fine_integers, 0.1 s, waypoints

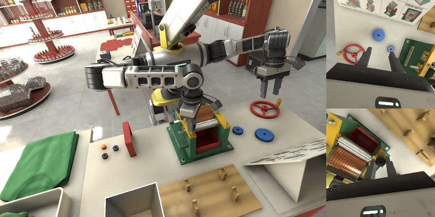R 405 -41 217, -1 0 -100, 80 -60 -1, 27. L 344 327 233, 20 1 -98, 4 -100 0, 50. Base. Camera 810 -192 661, -77 10 -63, 21 97 -11
40461,-4128,21735,-28083,-13933,53,2701,34402,32711,23284,-31202,-617,-3226,5005,0,0,0

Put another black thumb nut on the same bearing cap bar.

40415,-4226,21724,-28084,-13951,49,1711,34344,32710,23281,-31229,-612,-3161,5005,-41,-30,-4
